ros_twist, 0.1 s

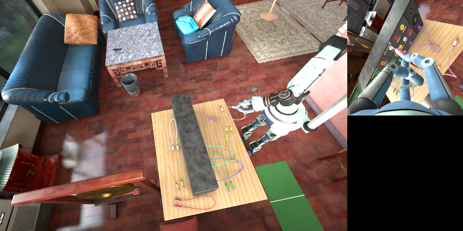R 463 15 388, 68 -41 -60, -66 1 -75, 13, tips 0 28 99, 6 4 146, -7 4 146. Base. Camera 942 456 1254, -6 -51 -86, -96 27 -9

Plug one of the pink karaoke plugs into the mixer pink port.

twist: {linear: {x: 0.059, y: 0.156, z: -0.133}, angular: {x: 0.24, y: 0.33, z: 0.28}}
gripper: {position: 0.018}
thumb: {thumb_x: 0.000, thumb_y: 0.000, thumb_z: 0.000}
index: {index_x: 0.000, index_y: 0.000, index_z: 0.000}
middle: {middle_x: 0.000, middle_y: 0.000, middle_z: 0.000}
cmd_vel: {linear: {x: 0.000, y: 0.000}, angular: {z: 0.00}}
